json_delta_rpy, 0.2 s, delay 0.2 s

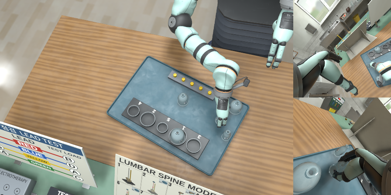R 570 -53 37, 0 0 -100, 100 9 0, 28, tips 13 18 105, 20 58 106, 5 59 105. L 495 25 415, 0 0 -100, -100 0 0, 81, tips 13 10 103, 18 -89 104, 3 -90 105. Camera 991 -110 1103, -37 -21 -90, -26 96 -11

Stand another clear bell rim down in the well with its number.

{"right": {"position": {"x": 5.0, "y": -41.2, "z": 10.0}, "grip": 0.15, "thumb": {"thumb_x": -0.4, "thumb_y": 1.3, "thumb_z": -0.6}, "middle": {"middle_x": 0.1, "middle_y": -2.8, "middle_z": -1.1}}, "left": {"position": {"x": 0.1, "y": 0.3, "z": -0.1}}}
